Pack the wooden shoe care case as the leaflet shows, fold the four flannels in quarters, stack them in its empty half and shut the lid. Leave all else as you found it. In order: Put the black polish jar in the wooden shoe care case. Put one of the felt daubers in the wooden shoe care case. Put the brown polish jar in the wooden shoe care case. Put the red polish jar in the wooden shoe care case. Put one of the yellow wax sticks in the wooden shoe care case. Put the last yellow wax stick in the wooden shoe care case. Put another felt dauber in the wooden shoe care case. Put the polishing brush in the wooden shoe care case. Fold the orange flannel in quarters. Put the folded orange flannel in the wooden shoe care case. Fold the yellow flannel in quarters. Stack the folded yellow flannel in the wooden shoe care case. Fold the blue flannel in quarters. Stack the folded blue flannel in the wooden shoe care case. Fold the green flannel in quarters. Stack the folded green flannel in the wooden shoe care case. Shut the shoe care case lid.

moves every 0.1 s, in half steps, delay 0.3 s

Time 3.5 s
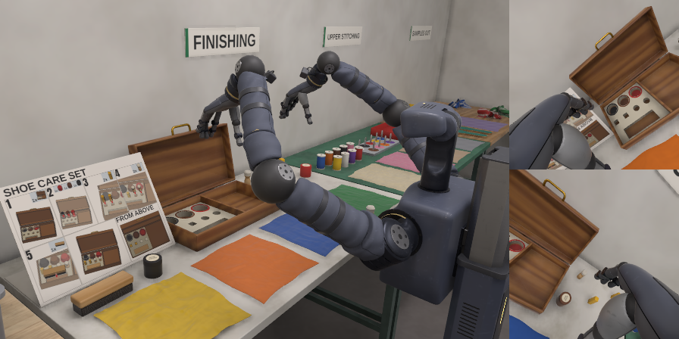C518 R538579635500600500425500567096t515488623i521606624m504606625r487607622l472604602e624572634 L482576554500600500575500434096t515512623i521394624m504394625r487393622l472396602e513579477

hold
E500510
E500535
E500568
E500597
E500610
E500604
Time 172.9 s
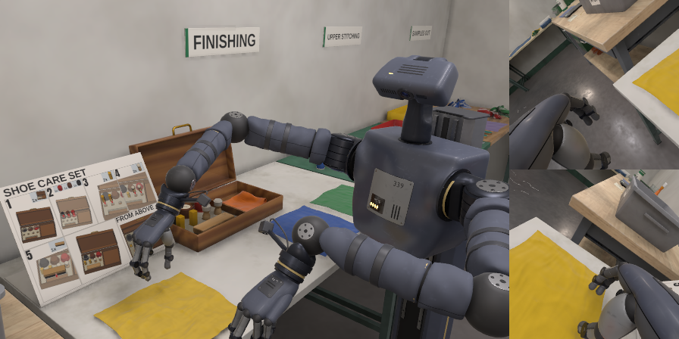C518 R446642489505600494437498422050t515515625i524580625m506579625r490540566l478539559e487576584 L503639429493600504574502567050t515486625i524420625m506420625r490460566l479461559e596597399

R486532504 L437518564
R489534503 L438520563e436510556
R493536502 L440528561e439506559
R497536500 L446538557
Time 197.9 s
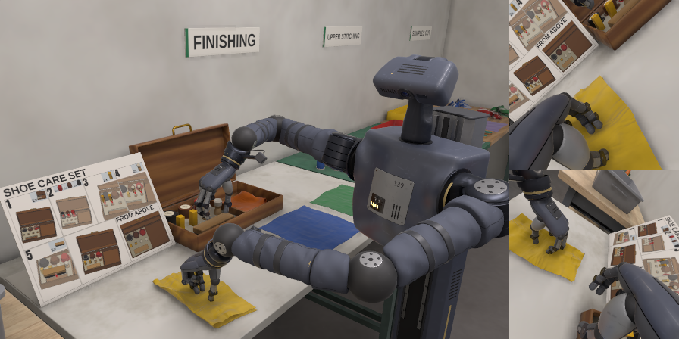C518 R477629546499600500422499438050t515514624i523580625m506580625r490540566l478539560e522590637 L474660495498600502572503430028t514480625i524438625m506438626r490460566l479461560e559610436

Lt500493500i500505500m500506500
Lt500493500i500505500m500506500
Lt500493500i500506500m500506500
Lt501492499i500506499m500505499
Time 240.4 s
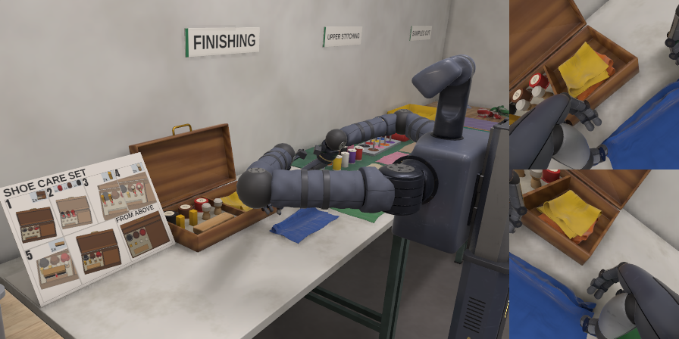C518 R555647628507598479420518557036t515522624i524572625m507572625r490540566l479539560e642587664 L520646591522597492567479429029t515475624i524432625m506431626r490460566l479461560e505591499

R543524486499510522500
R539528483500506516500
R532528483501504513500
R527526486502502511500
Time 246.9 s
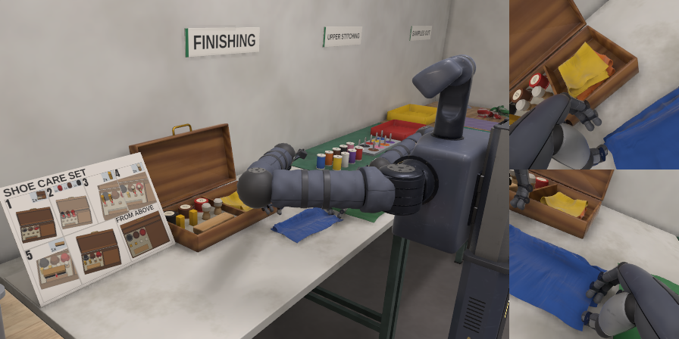C518 R577660619477595479427497568020t515529625i523564625m506564625r490541565l479539559e666602665 L520646591522597492567479429029t515475624i524432625m506431626r490460566l479461560e505591499

Rm500496499
Rm500497499
hold
R502494503499500498500
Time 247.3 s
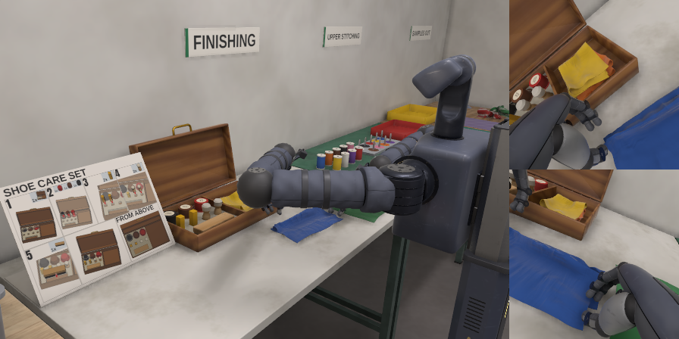C518 R577658619477595479427497568019t515530625i523564625m506566626r490541566l479539559e666601666 L520646591522597492567479429029t515475624i524432625m506431626r490460566l479461560e505591499

R506480510501500495500
R508470516503498493500
R509468518502498492500
R509468518502498492500
R509468518502500492500
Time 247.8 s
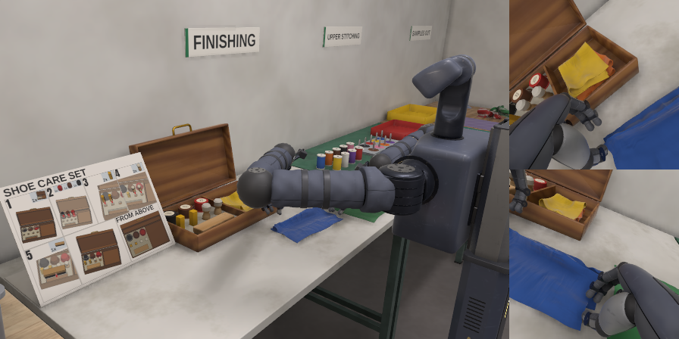C518 R578656620479596479427498568018t515530625i523564625m506564625r490541566l479539559e667599666 L520646591522597492567479429029t515475624i524432625m506431626r490460566l479461560e505591499

R509468518502498492500
R509468518502498492500
R507476515
R504488507501500497500
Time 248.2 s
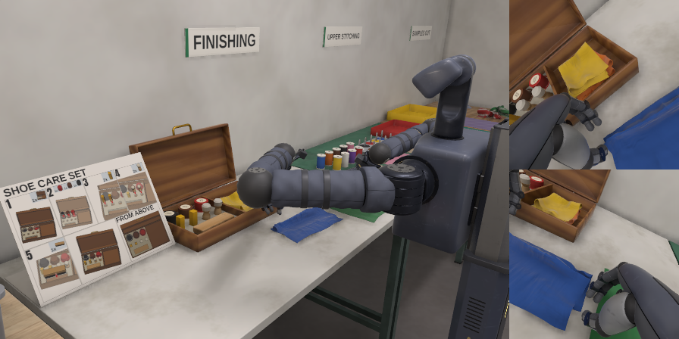C518 R580650624484597481426502567018t515530625i523564625m506564625r490541566l479539559e670594666 L520646591522597492567479429029t515475624i524432625m506431626r490460566l479461560e505591499

hold
hold
hold
L507500500503506501500t500496500i500504500m500506499
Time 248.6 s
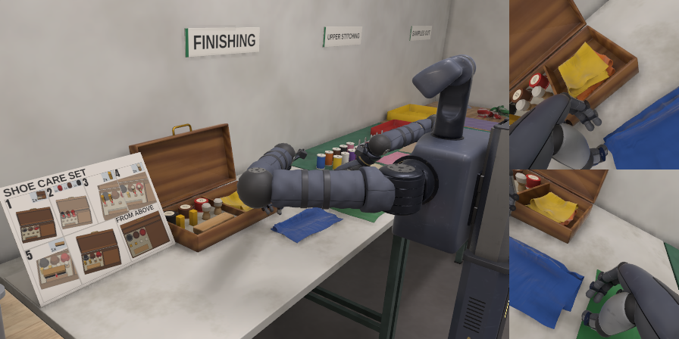C518 R581645627489598481425504567018t515530625i523564625m506564625r490541566l479539559e672590666 L521646591522597492567479429029t515475624i524432625m506431626r490460566l479461560e505591499

R499502498498500501500 L517498501507514503500
R498504497494500501500 L527496502509524506500i500504500m500505500
R498504497492500502500 L534496503510530508500t500497500i500504500m500504500
R500502496492502502500 L535496504511532507500t500497500i500504500m500504500
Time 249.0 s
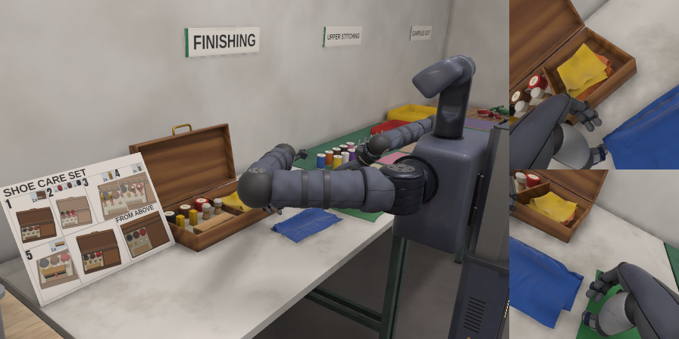C518 R581645627489598481425504567018t515530625i523564625m506564625r490541566l479539559e672590666 L521646592521597493565480426024t515473624i524434625m506434625r490460566l479461560e505591499

R500502496491502501500 L535496504511532507500t500497500i500504500m500505500
R500504496491500501500 L536496501512530509500t500497500i500504500m500505500
R498504497492500502500 L537496503512532509500t499497500i500504500
R497504495490500503500 L537496503511532507500t499496500i500504500
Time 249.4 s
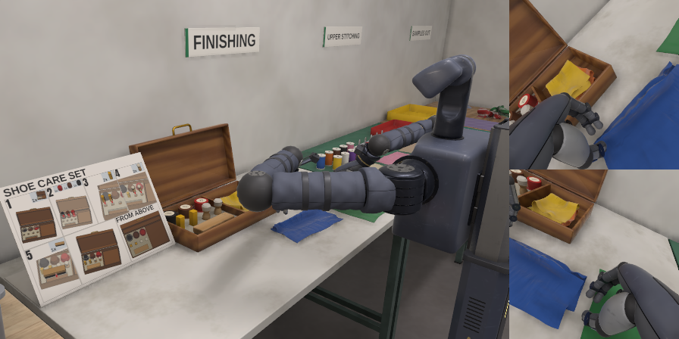C518 R581645626487596476426507567018t515530625i523564625m506564625r490541566l479539559e673591666 L528646592515599496548489413015t515470624i524439625m506440625r490460566l479461560e505593497

R497504495489502502500 L537496503511532507500t500496500
R500504496491502501500 L536496501511532507500t500496500e500498493
R500504496492500502500 L534496503511532507500t500498499i499502499m500502499
R498504497492500502500 L534496503511532507500t501493498i499504499m500504499r500500498l500499498
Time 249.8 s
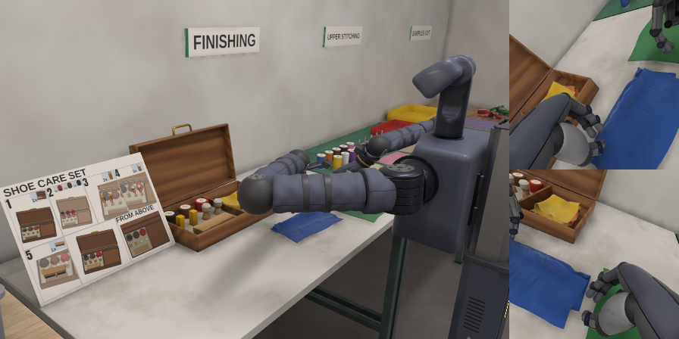C518 R580646625486594470426510566018t515530625i523564625m506564625r490541566l479539559e675592665 L536645593508600502527500404007t515466624i524443625m506444625r490460566l479461560e505594495

R499504498492500502500 L535498504511532507500t500499500i500501500m500501500r500500501l500499500
R499502498491500501500 L535500504513532506500t500495499i500502500m500501500r500500499l500500499
R498504497491502501500 L536502506512530504500t501491497i499504498m500503498r500500497l500500498
R497504495492502502500 L537504508513530499500t500502501i500498501m500498501r500500501l500501501
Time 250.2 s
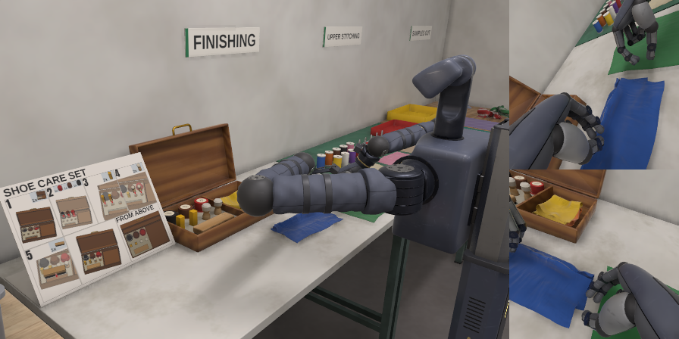C518 R580647624484592464426513566018t515530625i523564625m506564625r490541566l479539559e676593665 L543644594503600509503509400000t516460623i523447624m506447624r490460565l479461559e505594494

R498506497492500502500 L540506511514532496500m500497501r500500502
R497508495 L540508511513532494500r500500502l500500502
R496512493 L541510513512532493500i500499500e499502514
R496516493e488500503 L538512512514532492500e500502512
